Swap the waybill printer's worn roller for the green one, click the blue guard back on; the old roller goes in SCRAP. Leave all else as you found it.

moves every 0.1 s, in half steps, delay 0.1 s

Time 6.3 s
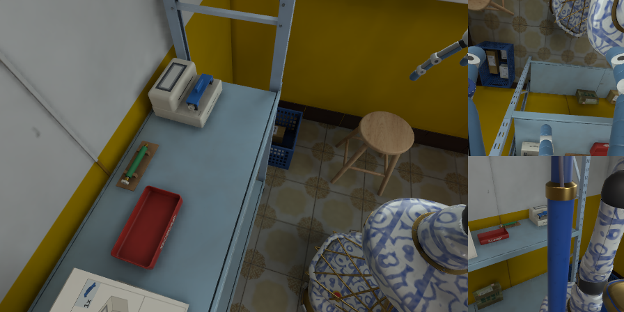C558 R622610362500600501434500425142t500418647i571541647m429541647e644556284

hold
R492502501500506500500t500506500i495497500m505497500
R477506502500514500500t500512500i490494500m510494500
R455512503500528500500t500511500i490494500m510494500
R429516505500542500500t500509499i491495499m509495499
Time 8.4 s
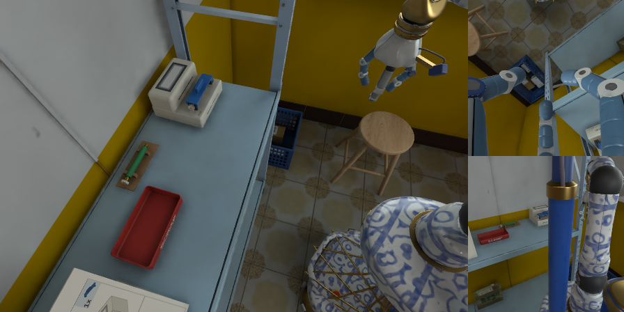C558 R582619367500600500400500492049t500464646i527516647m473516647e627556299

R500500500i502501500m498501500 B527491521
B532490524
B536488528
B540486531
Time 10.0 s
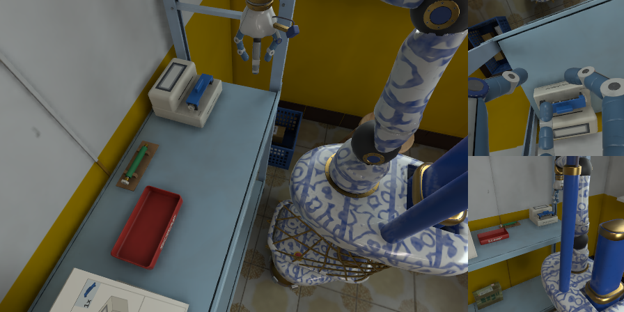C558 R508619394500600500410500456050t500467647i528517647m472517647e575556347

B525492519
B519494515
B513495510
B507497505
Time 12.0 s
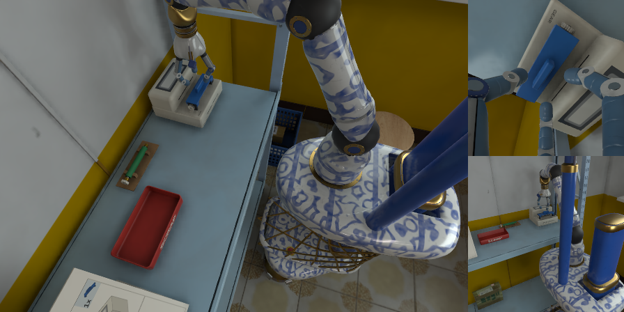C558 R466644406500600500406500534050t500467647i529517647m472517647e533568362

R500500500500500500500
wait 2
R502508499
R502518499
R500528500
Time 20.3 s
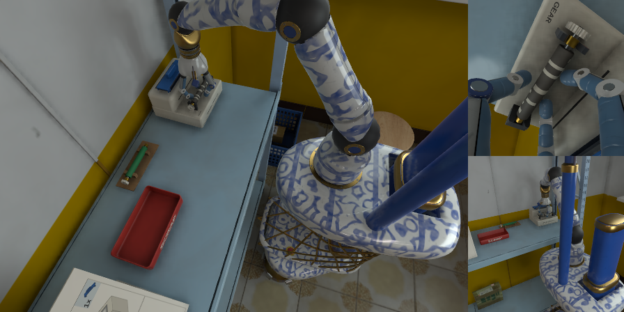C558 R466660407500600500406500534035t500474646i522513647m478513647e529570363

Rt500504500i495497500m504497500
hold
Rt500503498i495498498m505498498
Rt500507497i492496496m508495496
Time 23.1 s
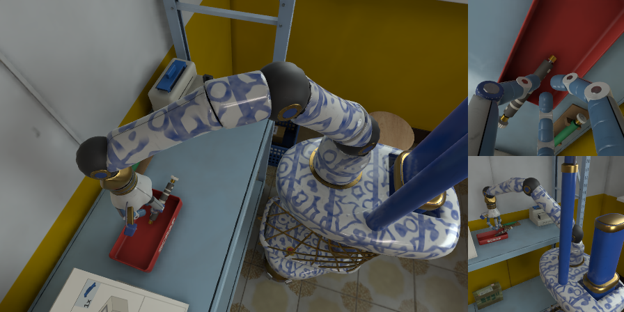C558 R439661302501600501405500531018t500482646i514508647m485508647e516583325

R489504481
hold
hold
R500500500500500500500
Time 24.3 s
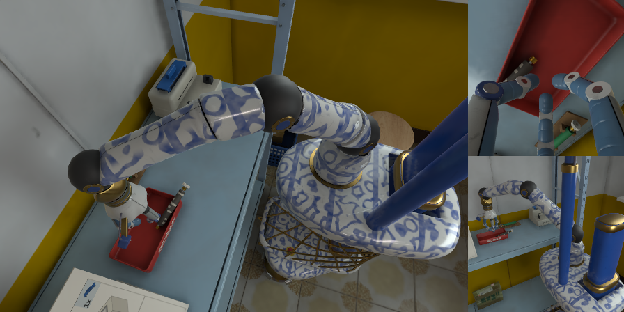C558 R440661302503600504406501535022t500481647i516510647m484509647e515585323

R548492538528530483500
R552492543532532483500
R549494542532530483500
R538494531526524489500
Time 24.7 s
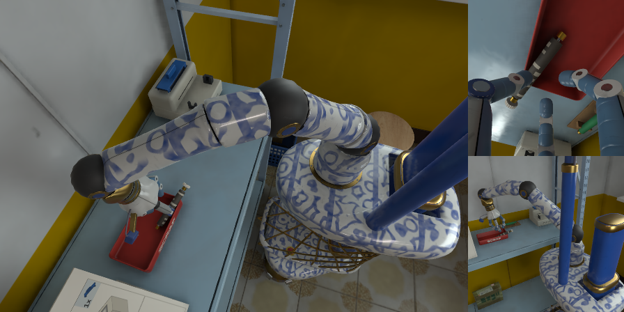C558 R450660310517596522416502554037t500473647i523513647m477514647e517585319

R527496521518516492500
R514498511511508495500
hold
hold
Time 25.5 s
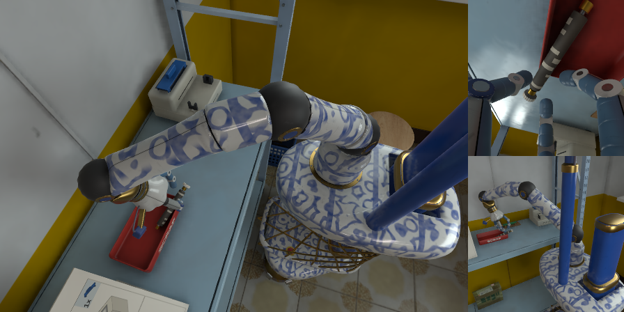C558 R455663315524594526421503561038t500473647i523514647m477514647e517585319

R508528512489502496500
R506520508
hold
R501502502
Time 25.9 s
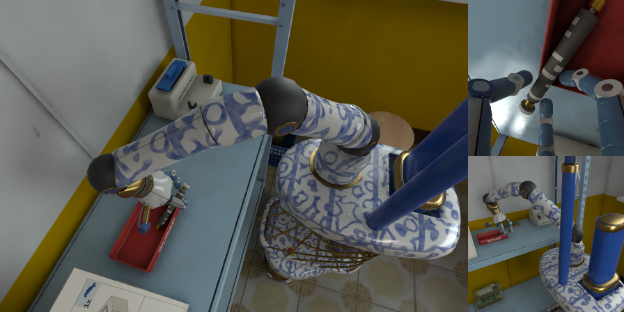C558 R456668316526594521422508562038t500473647i523514647m477514647e516585321

R503500501498500501500
hold
R500500500
Rt500503500i497498500m503498500
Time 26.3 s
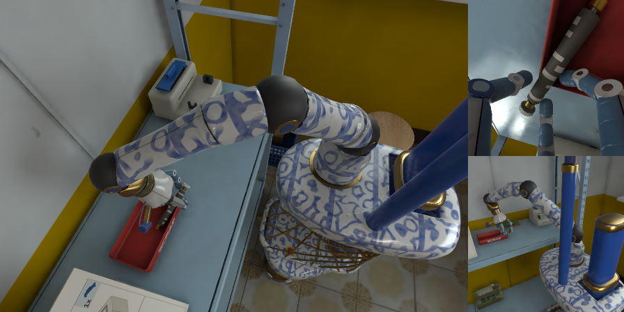C558 R457668316525595520422508562038t500473647i523514647m477514647e516584322

Rt500505500i495497500m505497500
Rt500505500
Rt500505500i495497500m505497500
Rt500501499i498499499m502499499
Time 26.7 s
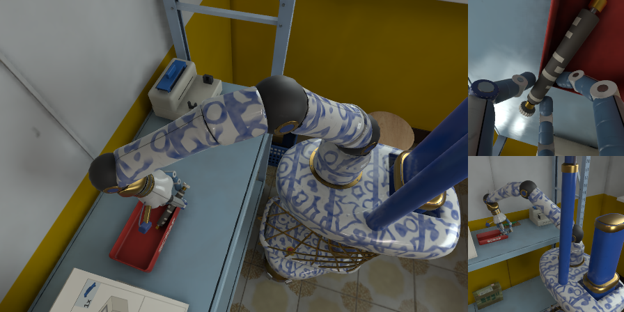C558 R456668316525595520422508562027t500478647i518511647m482511647e516584322

Rt500504498i494496497m506496497
Rt500507497i491494495m509494495
R500498500t500509497i489494495m510494495
R500496500
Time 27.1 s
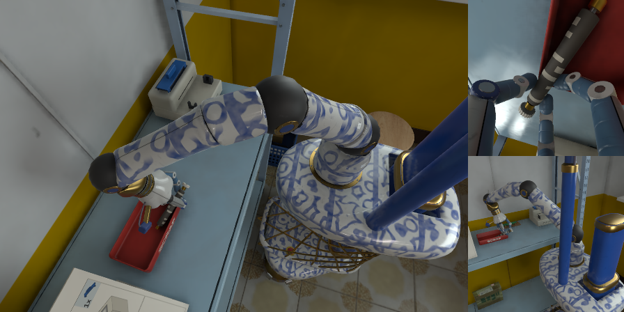C558 R456668316525595520422508562020t500480646i514509645m486509645e516584322

R497486497
R490478493498498501500i495495497
R478482486493490503500
R466492478487482506500
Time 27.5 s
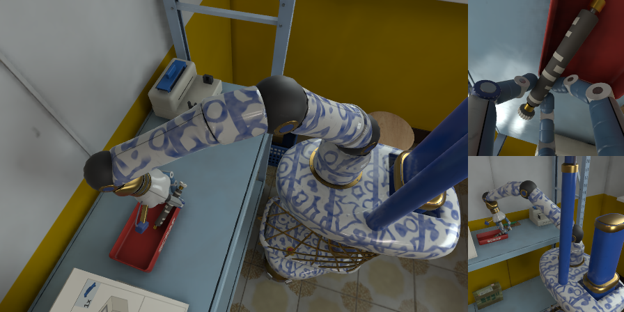C558 R455665315525595520421508560016t500480646i511509644m489508644e516584322

R456502471484474509500
R453508468482472513500
R453512468482472513500
R458514470482474514500
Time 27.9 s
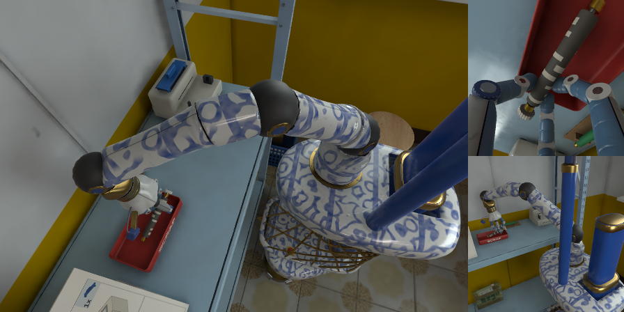C558 R444666308514598511409508541016t500480646i511509644m489508644e512588323

R471526478483482516500
R484534488486492517500
R495532494489498514500
R498524496491500510500
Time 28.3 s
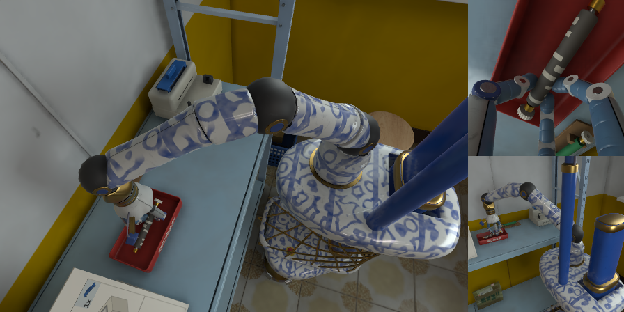C558 R440672305504600503406503533016t500480646i511509644m489508644e513587324

R500512500
hold
hold
hold
Rt500504499i498497499m502498499
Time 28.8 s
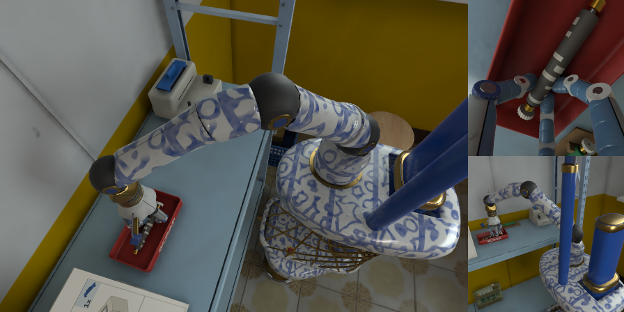C558 R439674304500600500406500533016t500480646i511509644m489508644e514586325

Rt500501500i499500500m501500500
Rt500499500i501501500m499500500
Rt500499500i502501500m498501500
Rt500498500m498501500
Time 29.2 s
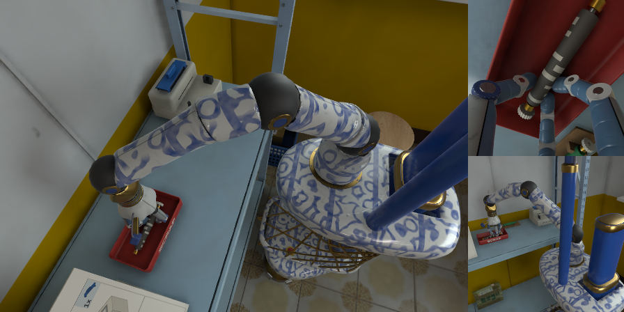C558 R439674304500600500406500533019t500478647i512510644m488509644e514585325

Rt500497499i503501500m497501500
Rt500495499i507503501m493503501
Rt500496500i508503502m492503502
Ri507502502m493503502
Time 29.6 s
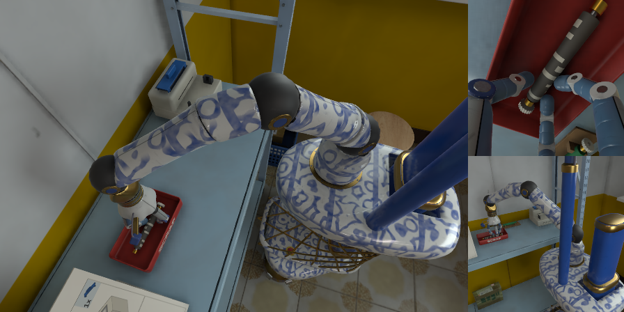C558 R439674304500600500406500533030t500474646i518512645m482512645e514585325

Ri505501501m495502501
R500490500m497501501
R500474500
R497454508i501500500
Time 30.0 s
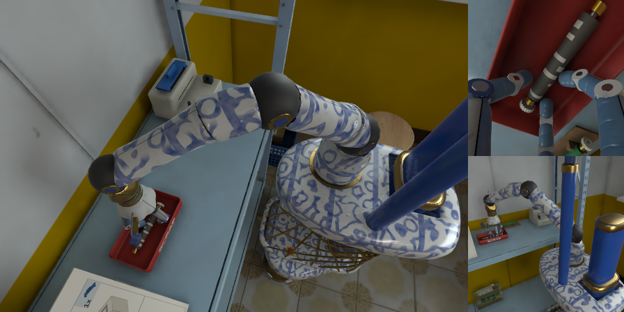C558 R439672304500600500406500533037t500473647i522513646m478513646e514585325

R489436525
R474442555500498500500
R459466589
R446486614
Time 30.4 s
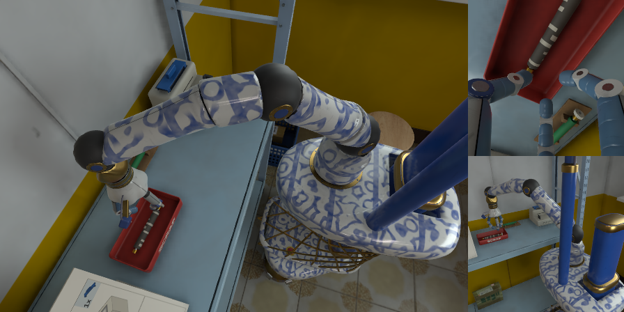C558 R436661312500600500405500532038t500473647i523513646m477514647e515583328

R443498622
R447504616500498500500
R454510604
R463514580
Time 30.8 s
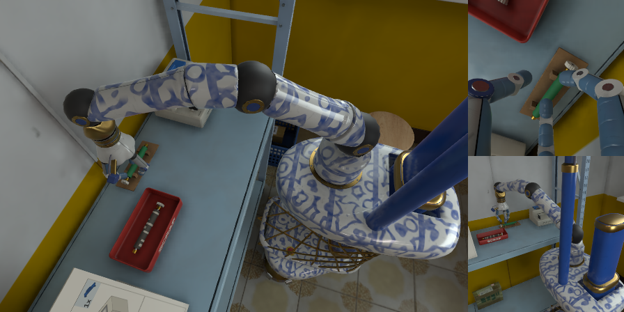C558 R423661339501600500405501532038t500473647i523513646m477514647e504594341

R476518550
R489516525
hold
R499500503
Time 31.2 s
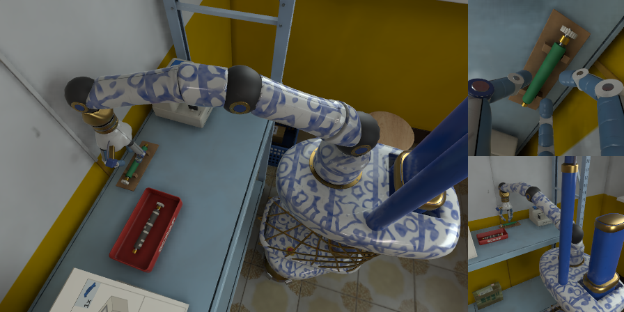C558 R420664347501600500405501532038t500473647i523513646m477514647e501598345

hold
hold
R501508502501498506500
R500518504502498510500
R502528505504498509500
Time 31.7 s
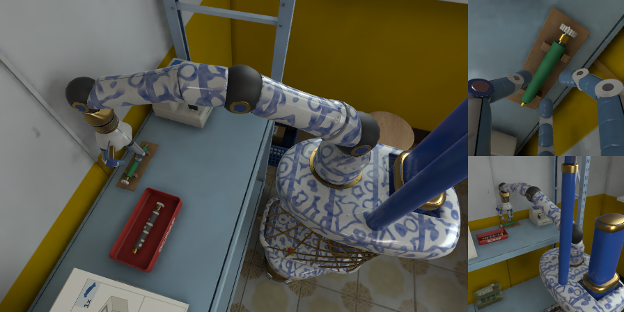C558 R420665347498600500405498531038t500473647i523513646m477514647e503595345

R501536506503500507500
R501534502
R500524500
hold
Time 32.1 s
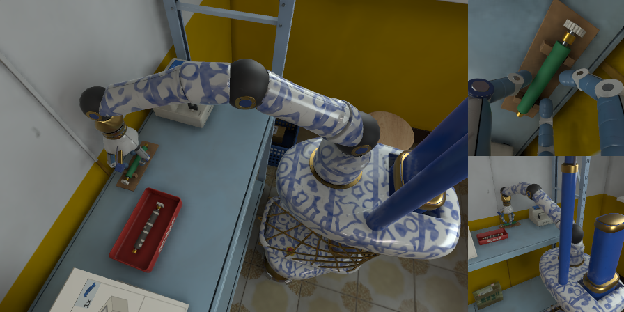C558 R420672348494600502405493531038t500473647i523513646m477514647e504594344

R500502500
hold
hold
R500500500t500503500i498499500m502498500
Rt500505500i496498500m504497500
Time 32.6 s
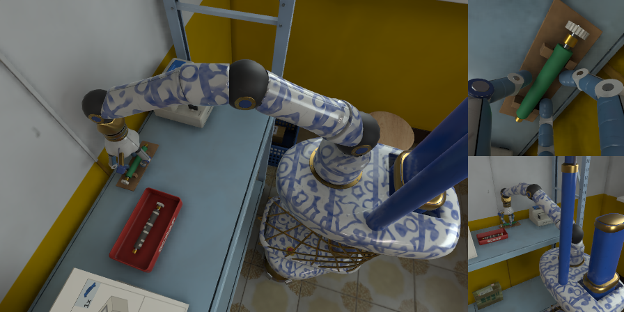C558 R420673348494600502405493531037t500473647i523513646m477514647e504594344

Rt500505500
Rt500505500i496498500m504498500
Rt500505500i496498500m504498500
Rt500501500i499500500m501500500
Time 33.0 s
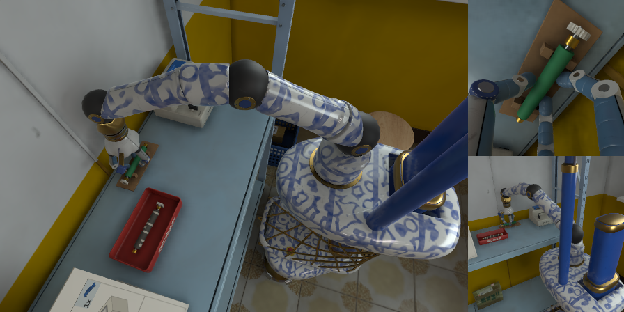C558 R420673348494600502405493531027t500479647i519511646m481511647e504594344

Rt500503498i496498498m505497498
Rt500506497i493495496m508495496
R500498500
R500484500t500507498
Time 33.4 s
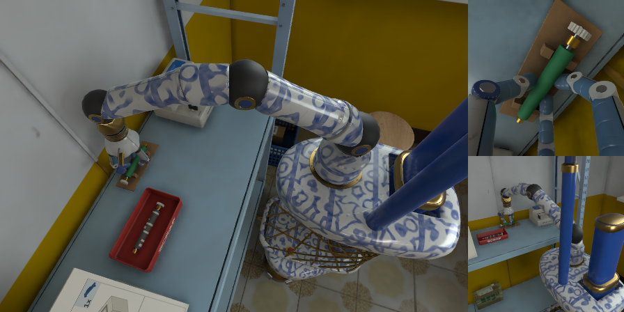C558 R420673348494600502405493531021t500480646i515510645m485510645e504594344

R502464499i495496498
R506438504
R516418511m505496497
R543416531
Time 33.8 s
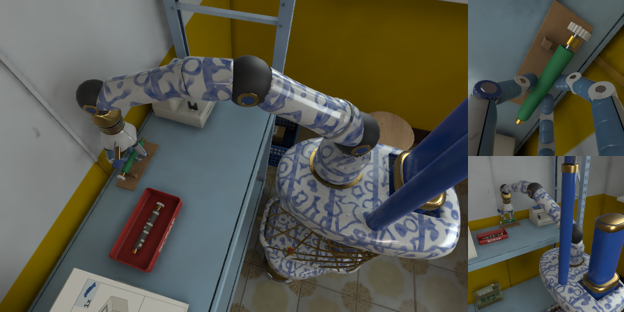C558 R420664348493600502405493531021t500480647i515510645m486510645e505592344

R571428551499500498500
R591452567498502496500
R601472573
R600484582498502495500m503495499
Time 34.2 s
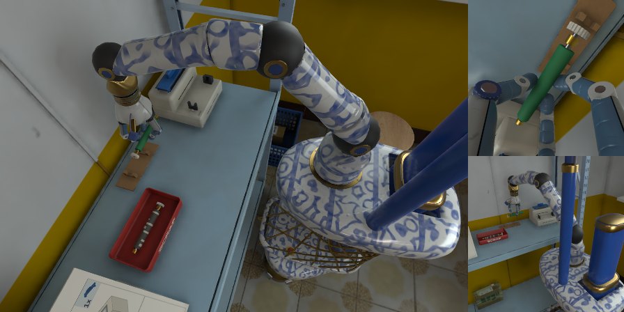C558 R438650361494600502405494531020t500480647i515510645m486510645e522574349

R595486591
R584488600499502494500
R575490604499502494500m505496497
R561490613499502494500
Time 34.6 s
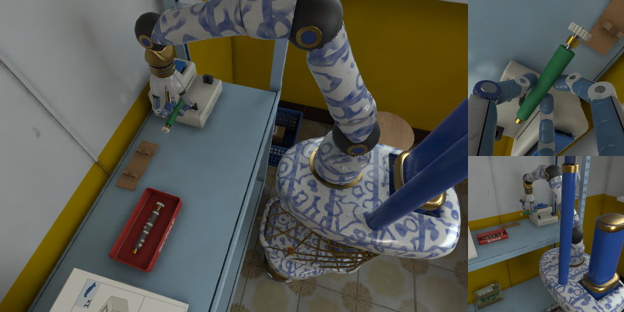C558 R455648379496600501405496532020t500480647i514510645m486509646e532567354

R550492616499502494500
R538506606
R530520587
R520528555501500497500
